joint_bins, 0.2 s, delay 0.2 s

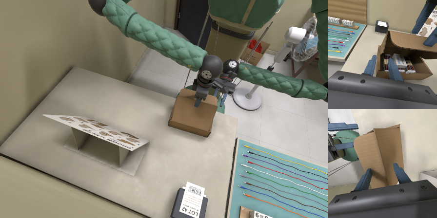R joints 75 30 -99 116 73 -82 -11, 588 9 988, -3 0 -100, 99 16 -3, 61. L joints 24 43 -82 131 -39 -89 87, 512 101 924, 92 6 -38, 6 -100 -3, 33. Torso joints 865. Base. Camera 1101 49 1641, -50 -20 -84, -45 89 5

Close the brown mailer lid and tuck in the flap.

128 128 128 128 128 128 128 141 146 147 121 134 166 165 100 112 128 128 128 128
